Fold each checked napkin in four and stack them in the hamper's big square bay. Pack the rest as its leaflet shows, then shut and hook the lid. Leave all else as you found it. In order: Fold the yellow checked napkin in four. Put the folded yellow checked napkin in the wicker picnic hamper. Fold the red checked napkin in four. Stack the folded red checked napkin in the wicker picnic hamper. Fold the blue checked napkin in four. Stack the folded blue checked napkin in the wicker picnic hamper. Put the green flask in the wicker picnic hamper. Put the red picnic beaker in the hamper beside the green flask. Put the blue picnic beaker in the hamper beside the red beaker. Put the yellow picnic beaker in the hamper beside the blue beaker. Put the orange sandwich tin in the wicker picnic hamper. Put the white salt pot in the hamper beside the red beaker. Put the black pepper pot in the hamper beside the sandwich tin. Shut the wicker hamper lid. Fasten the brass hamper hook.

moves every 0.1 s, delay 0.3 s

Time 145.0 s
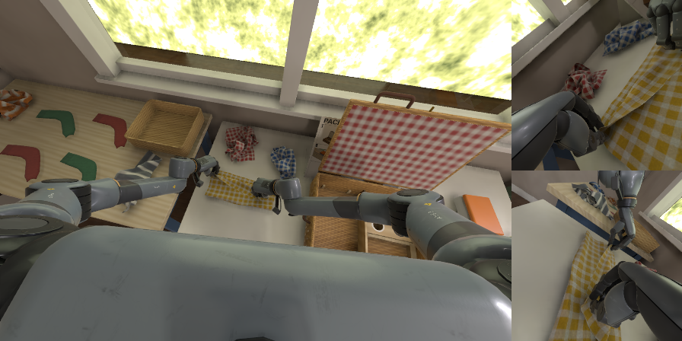C563 R504706324498600501413498549000t518546620i525560624m506555622r486543556e587602277 L449705354500600500437500422000t518458622i525442625m506444624r486458556e400595281 E506563

R502485495500512500500e509505484 L499485490
R502485494500512500500 L499485488
R502486493500513500500i499491497 L498485488
R503487494500513500500t501509497 L498486488
R503488494500513500500 L498487488
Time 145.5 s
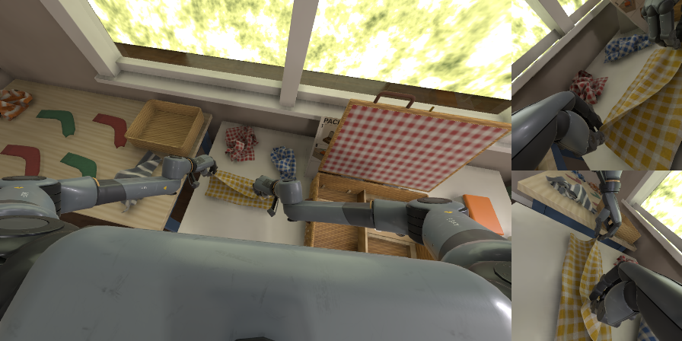C563 R506694321500600500427500569000t517546620i525560624m506553621r486543556e594601272 L449694348500600500437500422000t518458622i525442625m506444624r486458556e391587279 E506563

R503489493500513500500i499490497 L498487488
R502490492500513500500m500497499 L498488487
R502491492500513499500t502509496 L498489486
R502494494500510499500t502510496 L498492489
Ri499490497 L499496495
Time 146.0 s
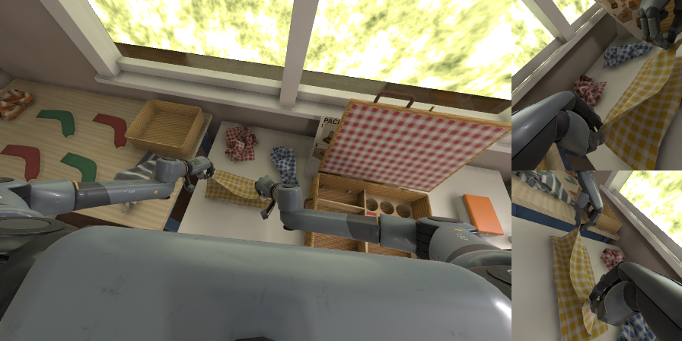C563 R507687318499600500447500585000t517547620i525560624m506553621r486543556e596604262 L448686341500600500437500422000t518458622i525442625m506444624r486458556e385580275 E506563

hold
Ri499489496m500497499
hold
Rt502511496m500496499
hold
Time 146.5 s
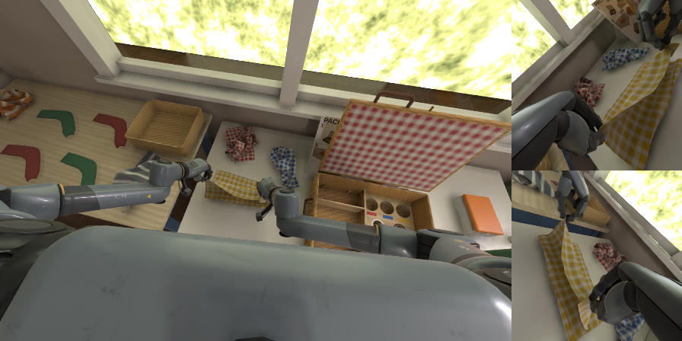C563 R508684316500600500459500591000t517547621i525559625m506552622r486543556e596606258 L447683337500600500437500422000t518458622i525442625m506444624r486458556e383577272 E506563

R499500498t502511495 L500500499
Ri499489496m500496498 L500500499
Rt502512495
hold
Rt502511495
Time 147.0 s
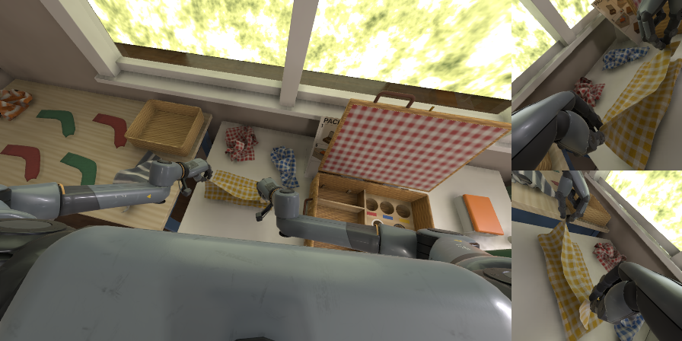C563 R508684316500600500459500591000t517547621i525558625m506552622r486543556e596606258 L447683337500600500437500422000t518458622i525442625m506444624r486458556e383577272 E506563

hold
R500498499 L500499499
R500489495499497502500 L498492493e496490499
R500479491498494503500 L497484486e491483494
R501477490498492503500 L497483483
R500480489498492503500e516484506 L498485483
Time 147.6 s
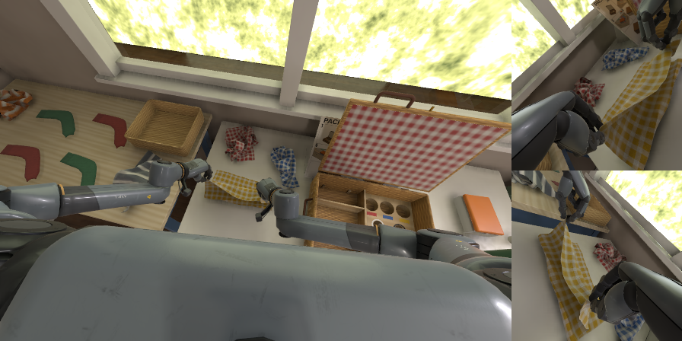C563 R508684315500600500459500591000t517547621i524558624m506552622r486543556e596606258 L447683336500600500437500422000t518458622i525442625m506444624r486458556e382577271 E506563

R500483490498492503500 L497487485
R500487491497492504500 L497490487
R499490491497492504500 L498492488
R499492491498493503500 L498493489
R499494492498492503500 L498495490
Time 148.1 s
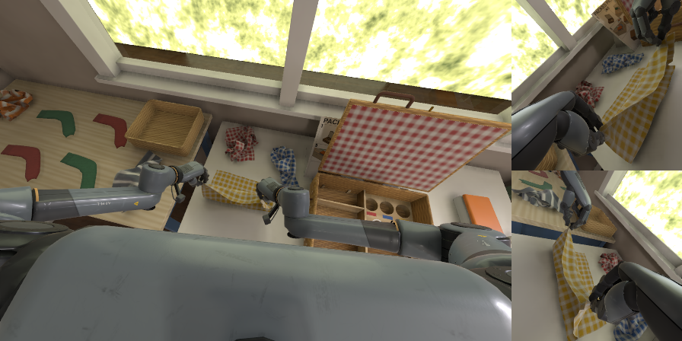C563 R507674310495600497448500585000t517547621i524557624m506552622r486543556e604599260 L445676329500600500437500422000t518458622i525442625m506444624r486458556e378569267 E506563

R499497491497492503500 L498498490
R499502491497495502500 L499501491
R499506491497497501500 L499503492
R498511490497498500500t501508497i499493498m500497499r500501499 L498505493
R498513491497498500500t500499500i500498500m500501501r500501498 L498507494
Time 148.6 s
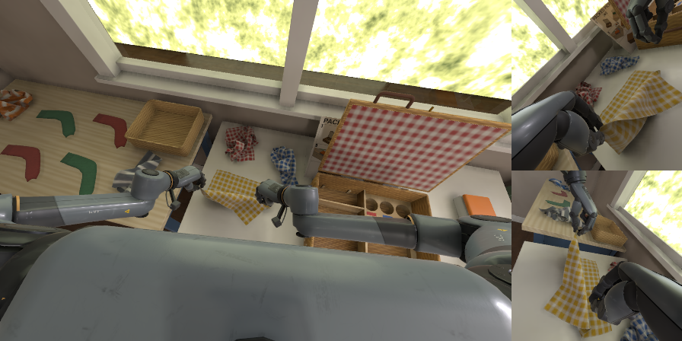C563 R507669305490599490434500575000t517548621i524556624m506552622r486543556e608593262 L444672322500600500437500422000t518458622i525442625m506444624r486458556e376566262 E506563

R499515493497498500500t500494501i500500501m500503501r500501500 L499508495
R499514496497498500500m500503501r500499502 L500509497
R500513499497499500500i500500499r500498504 L501509500498500501500
R501511502497499500500t500502500i500498499m500499500r500498504 L501509503497500502500
R501511506497499500500t501510497i500494498m500495498 L502508507497500503500
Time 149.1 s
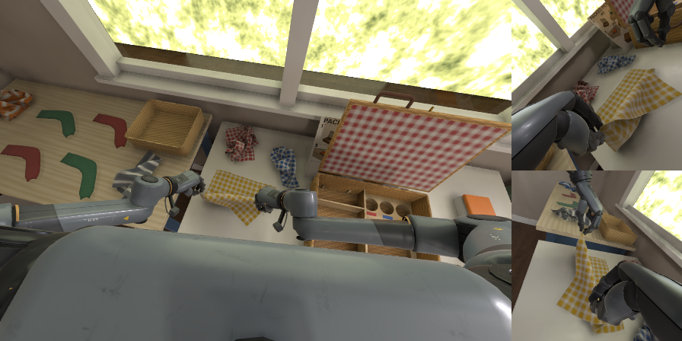C563 R506675300489598484431504572000t517545621i524556625m506553623r486543555e607594262 L443675319500600500437500422000t518458622i525442625m506444624r486458556e376568259 E506563

R501510509497499500500t500498502i500497501m500497501r500499508 L502509508496500503500
R502510511497499500500t500498502i500497500 L502509511496500503500
R502510513497499500500t500497501i500499500m500501501 L502509513497500503500
R502509515497500500500t501506498i500495498m500497498r500500499e493494519 L504510516497500503500
R503509517497500500500t501509497i500494498m500496498r500500497 L504510518497500503500
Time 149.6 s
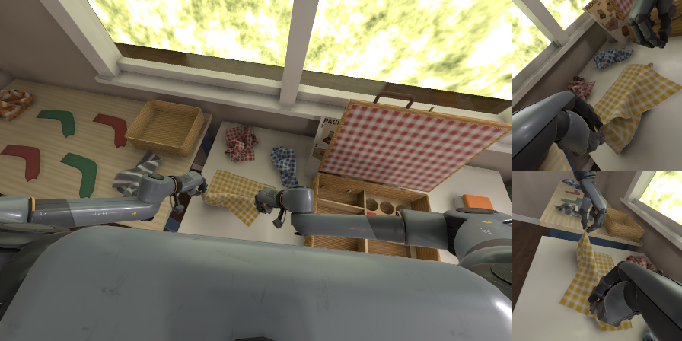C563 R506682301490597478429508570000t517544622i524555625m506553624r487541561e605595266 L444680320497600495437494422000t518458622i525442625m506444624r486458556e378570266 E506563

R503506511t502514495i499491497m500493497 L503506512498500502500
Rt501505499i500496499m500498500r500500497
Rt501501500i500498499m500501500r500500497
R500499499t500501500m500500499
Rt500502499m500499499r500501498
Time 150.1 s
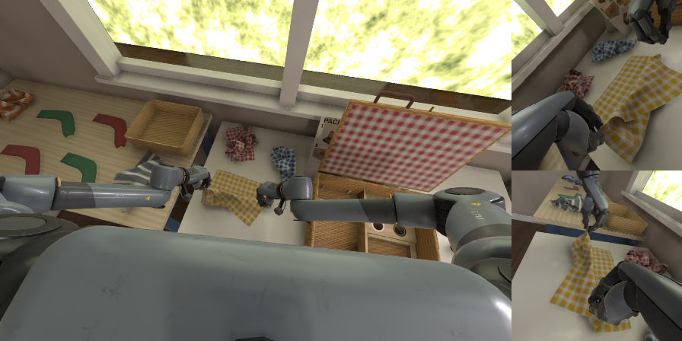C563 R507687308490596473429512569000t517543622i524553625m506551624r487540563e601592274 L445685328492599489438487423000t518458622i525442625m506444624r486458556e382571276 E506563

Rr500501500
Rm500499500
R497501499501501499500t500497500i500502500m500504501r500500501
R492502496503503499500t500482502i502516502m500518502r500499503
R490504494504504499500t501473502i502525501m500529502r500499505
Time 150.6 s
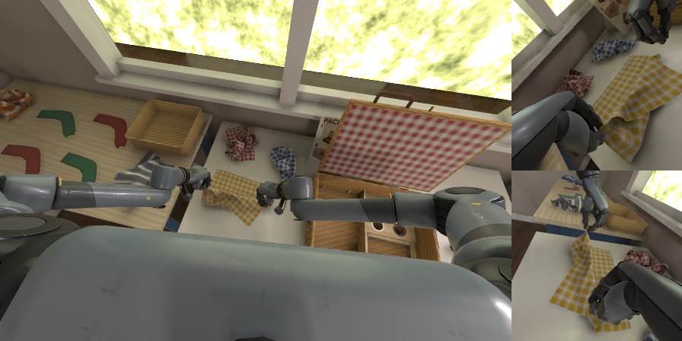C563 R508687308490596473429512569000t516542623i524553625m506551624r487541560e601592275 L445685328492599490438487423000t518458622i525442625m506444624r486458556e382571277 E506563

R490504495504504498500t500471500i503526500m500523500r500499505
R490504496504503498500i502518499m500517499
R490505496504503498500i501509499
R491506496504504498500
R491505496504504498500
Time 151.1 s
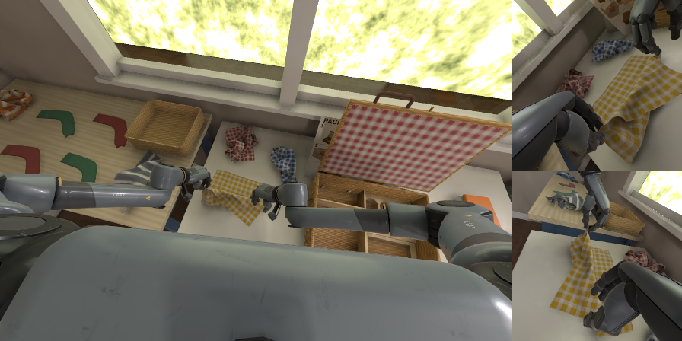C563 R504688307491597479433510573042t517518625i526576626m506577626r487540565e599598270 L445685328492599490438487423000t518458622i525442625m506444624r486458556e382571277 E506563

R491505496504504499500
R491506496505504499500
R492507496505504498500
R491506496504504498500
R491506496504503498500
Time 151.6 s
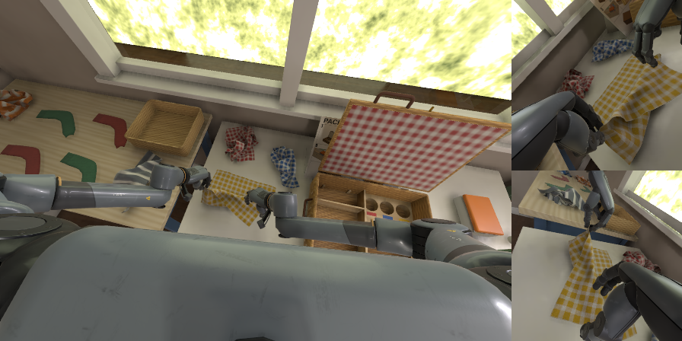C563 R499691305493599486438506578060t516509623i527585625m506585625r487540566e594606262 L445685328492599490438487423000t518458622i525442625m506444624r486458556e382571277 E506563

R492507496504503498500
R492507496504504499500
R493507497504504499500
R493507497504504498500
R492507496504504498500
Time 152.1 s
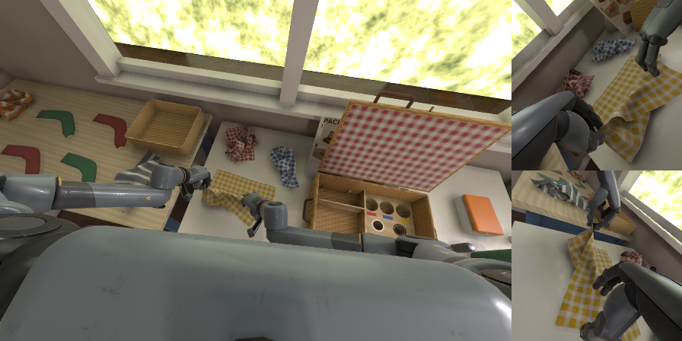C563 R494695303496600495444502583060t516509623i527585625m506585625r487540566e587612255 L445685328492599490438487423000t518458622i525442625m506444624r486458556e382571277 E506563

R492508496503502499500
R492509496
R493509497
R493509497
R494509498
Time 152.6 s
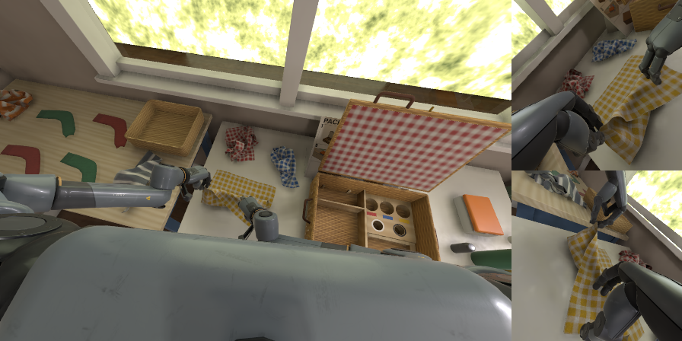C563 R490699302499600502450498586060t516509623i527585625m506585625r487540566e580617249 L445685328492599490438487423000t518458622i525442625m506444624r486458556e382571277 E506563

R496509498
R498509499
R499508500
R500507500
R501507500e497500502
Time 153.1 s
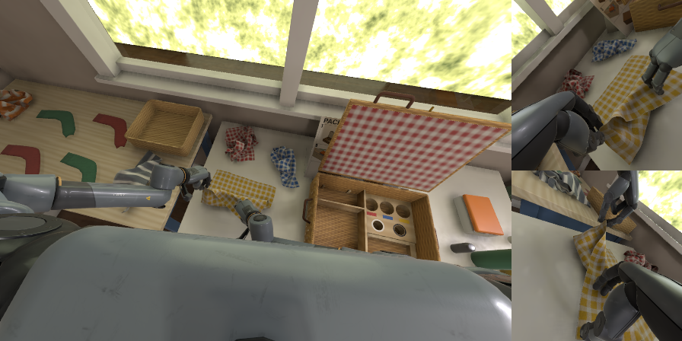C563 R486704300499600502450498586060t516509623i527585625m506585625r487540566e575618248 L445685328492599490438487423000t518458622i525442625m506444624r486458556e382571277 E506563

R501505500e498500503
hold
hold
Rt501502501i500501500
Rt501507501i500499500m500498500
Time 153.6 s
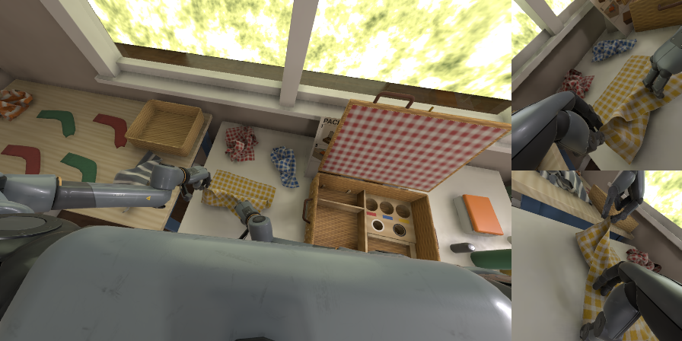C563 R486707301498600502450498586060t516508623i527585625m506585625r487540566e573619249 L445685328492599490438487423000t518458622i525442625m506444624r486458556e382572277 E506563

Rt501511500i500496500m500495499r500500497
Rt502516499i500494500m500493499
R501503500501501500500t502524497i499490499m500491498r500500497
Rt502525495i499488498m500489498r500500497
R501503501t501516497i499491499r500500497
Rt500504500m500494500r500500497
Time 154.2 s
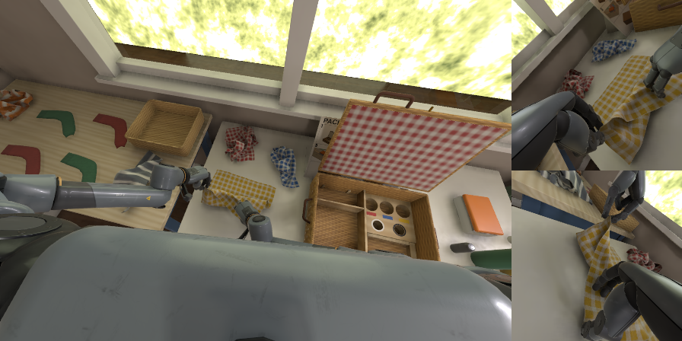C563 R486707300499600501450498586051t516514624i527582625m506580624r487540564e573619249 L445685328492599490438487423000t518458622i525442625m506444624r486458556e382572277 E506563

Rt500496502r500500497
Rt500494502m500499501
Rm500500501r500501498
Rt499496501r500501499
Rt499493502i500501501m500502501r500500502
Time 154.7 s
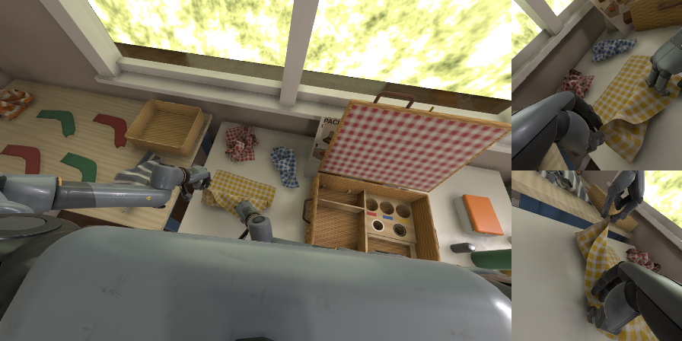C563 R486707301498600502450497587019t518534621i526571624m506568623r487540560e573619248 L445685328492599490438487423000t518458622i525442625m506444624r486458556e382571277 E506563

Rt499488502i500505501m500506501r500499506
Rt499485502i501506501m500508501r500498507
Rt499485501i501506500r500500506
Rt500486501i500503500
Rt500488501
Rt500490501
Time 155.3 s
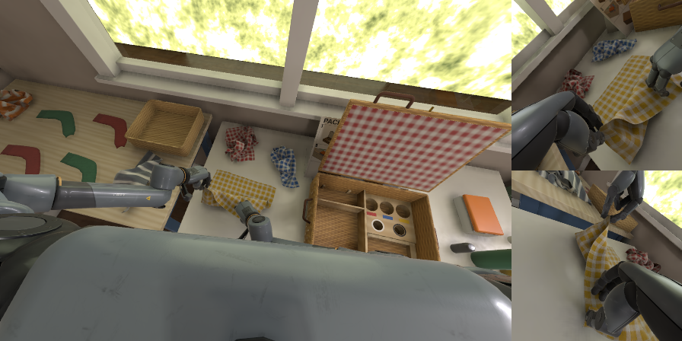C563 R486707301498600502450497587031t517527623i526574625m506573624r487540563e573619248 L445685328492599490438487423000t518458622i525442625m506444624r486458556e382571277 E506563

Rt500495501i500499500m500499500
Rt500503500i500498500m500498500
Rt500510499i500496499m500496499r500500498
Rt501516497i499493499m500494498r500500497
Rt501518497i499493499m500493498r500500497
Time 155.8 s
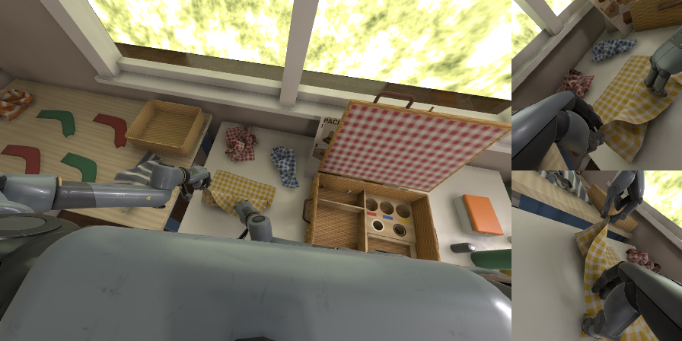C563 R486707301498600502450498587043t517517624i526577625m506576625r487540567e573619248 L445685328492599490438487423000t518458622i525442625m506444624r486458556e382571277 E506563

Rt502518496i499492499m500492498r500500497
Rt501510498r500500497
Rt500502500m500497500r500500497
Rt499495502i500499500m500500501r500500497
Rt499494503i500501501m500501502r500500497
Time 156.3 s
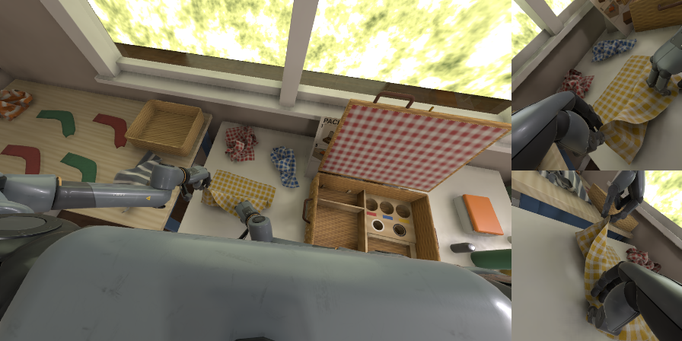C563 R486707301498600502450497587014t518537620i525567623m506566622r487540563e573619248 L445685328492599490438487423000t518458622i525442625m506444624r486458556e382571277 E506563

Rt499494502r500501498
Rt500495502m500501501r500501500
Rt500492502i500503501m500503501r500500504
Rt499490502i500504501m500504501r500499507
Rt499490502r500499506
Rt499490501i500503500m500502500r500500504
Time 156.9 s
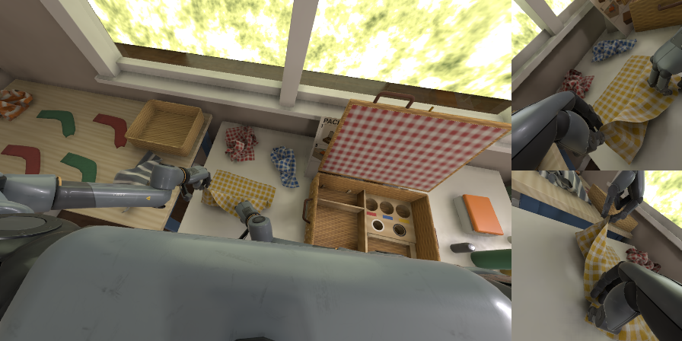C563 R486707301498600502450497587015t517534622i525566624m506566624r487541558e573619248 L445685328492599490438487423000t518458622i525442625m506444624r486458556e382571277 E506563

Rt499490501r500500502
Rt500489501i500501500
Rt500494501i500499500m500499500
Rt500500501
Rt501509499i500496499m500496499r500500498
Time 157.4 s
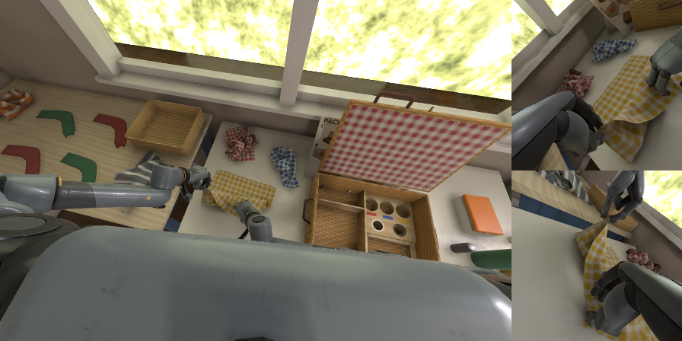C563 R486707301498600502450497587026t517527623i526570625m506570624r487540566e573619248 L445685328492599490438487423000t518458622i525442625m506444624r486458556e382571277 E506563

Rt501516497i499493499m500493498r500500497
Rt502516496i499493499m500493498r500500497
Rt501513496i499493499m500493498r500500497
Rt500505499m500496499r500500497
Rt499499501i500499500m500499500r500500497
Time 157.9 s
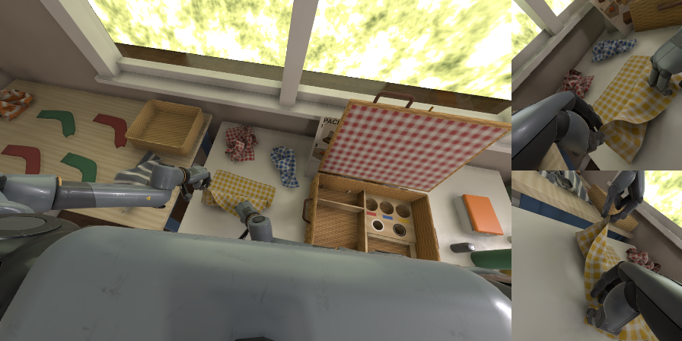C563 R486707301499600502450498587013t517535622i525565624m506564623r487540564e573619249 L445685328492599490438487423000t518458622i525442625m506444624r486458556e382571277 E506563

Rt499495502m500501501r500500497
Rr500500497
Rt500495502i500501501m500501501r500501498
Rt500500501i500499500m500499500r500502499
Rt501507498i500496499m500496499
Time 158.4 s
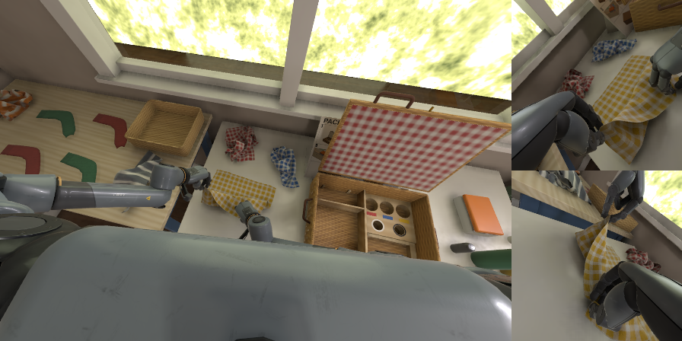C563 R486707301498600502450497587005t517539621i525561623m506560623r487540560e573619248 L445685328492599490438487423000t518458622i525442625m506444624r486458556e382571277 E506563

Rt502515495i499492498m500492498
Rt502519492i499490497m500491496r500501499
Rm500492497
Rt503521490i499488496m500490495
Ri499487495m500489495r500500499
Rt504523489i499486495m500489495
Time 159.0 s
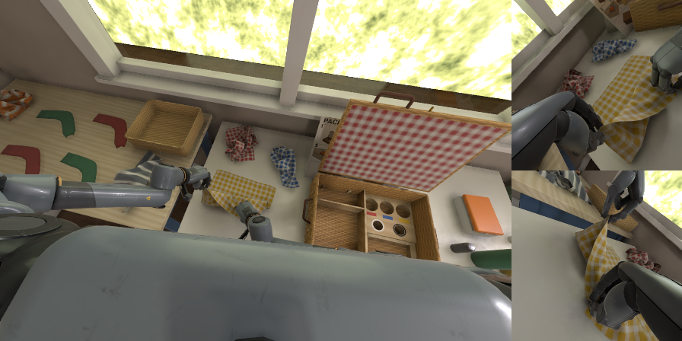C563 R486707301498600502450497587000t518543620i525559623m506557622r487542558e573619248 L445685328492599490438487423000t518458622i525442625m506444624r486458556e382571277 E506563

Rt504523488m500488495
Rt504523488i499485495
Rt503520489i499488495m500488494
Rm500488494
Rt503521489i499487495
hold
Rm500488494
Rt503521489i499486494m500487494
hold
Ri499484493m500487493
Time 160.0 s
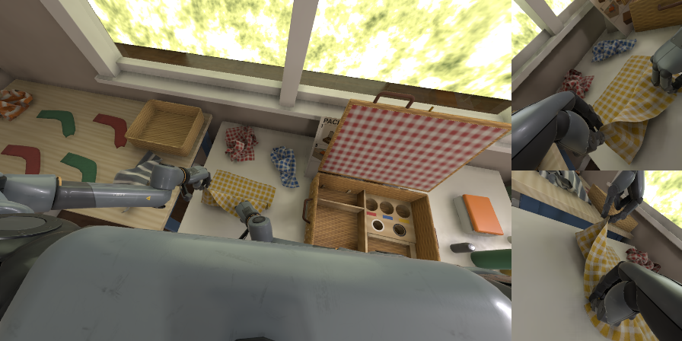C563 R486707301498600502450497587000t518548619i524556624m506554623r486543556e573619248 L445685328492599490438487423000t518458622i525442625m506444624r486458556e382571277 E506563

Rm500487492
Rm500486492
hold
R502498499
R503494499t503519489
R503491500
R503489500
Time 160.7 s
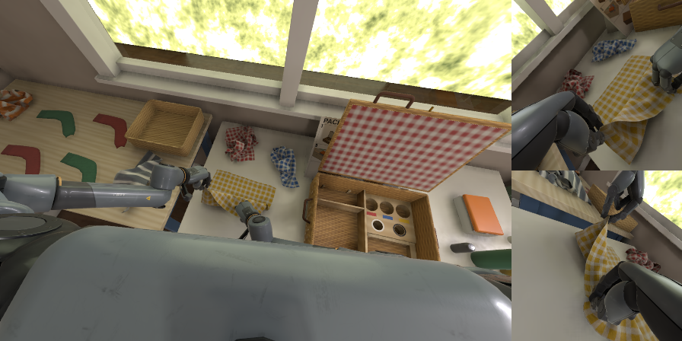C563 R486707301498600502450497587000t518551619i524557624m506554624r486543556e573619248 L445685328492599490438487423000t518458622i525442625m506444624r486458556e382571277 E506563

R503489500
R503489500
R503489500
R503490500
R502494500
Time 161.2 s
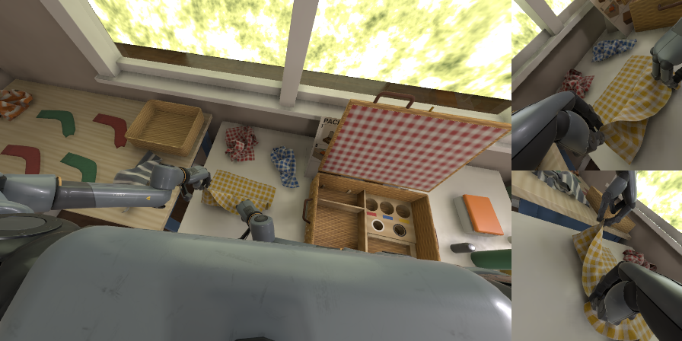C563 R488702300499600502450497587000t518551619i524557624m506554624r486543556e577618248 L445685328492599490438487423000t518458622i525442625m506444624r486458556e382571277 E506563

hold
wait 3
R500500501
hold
hold
hold
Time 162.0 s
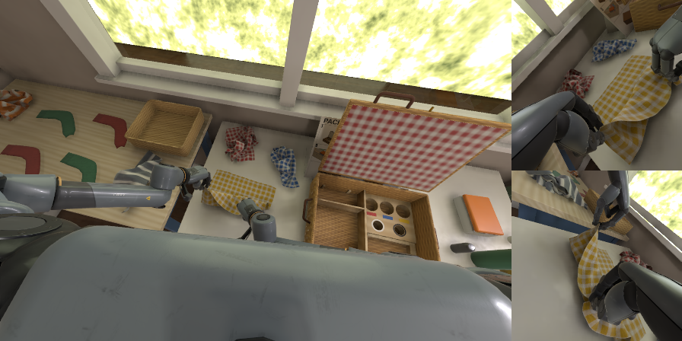C563 R489698300499600502450497587000t518551619i524557624m506554624r486543556e579617247 L445685328492599490438487423000t518458622i525442625m506444624r486458556e382571277 E506563

R504494499500499500500 L500497498501500499500
R508488498500497500500e514494505 L499494496502500498500
R510486498499497499500 L499493495503500498500
R510486498499497499500 L501493495503500498500
R509486498 L500493495503500498500
